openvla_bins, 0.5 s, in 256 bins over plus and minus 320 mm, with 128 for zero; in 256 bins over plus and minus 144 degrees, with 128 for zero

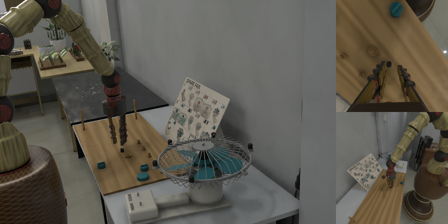R -215 120 1749, 8 94 33, -95 -3 31, 28. Base. Camera 1476, -8 -94 -33

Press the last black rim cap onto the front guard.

129 129 128 128 128 128 54 128 128 128
